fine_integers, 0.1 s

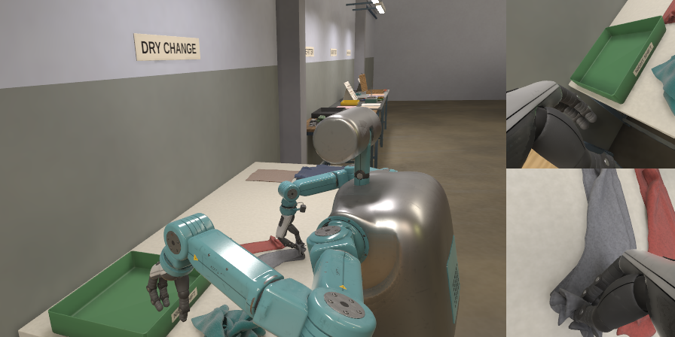R 423 -308 843, -42 -36 -83, 63 54 -56, 0, tips 15 34 125, 21 49 125, 2 47 125. L 348 450 1060, -1 0 -100, -98 21 1, 50, tips 15 -15 125, 21 -79 125, 4 -79 125. Base. Camera -170 957 1539, 50 -82 -26, -86 -51 -5
42265,-30773,84276,-11614,-25389,7689,0,1523,3442,12516,2101,4887,12519,227,4715,12491,34792,45026,106007,19711,-24352,-71,4980,1471,-1454,12469,2092,-7925,12523,415,-7943,12533,0,0,0

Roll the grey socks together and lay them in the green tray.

43068,-30072,83828,-11233,-24473,9316,0,1827,6735,11092,1871,2901,11521,503,3805,11983,34794,45051,106021,19737,-24328,-51,4998,1475,-1449,12468,2096,-7942,12525,412,-7908,12560,5,-16,0
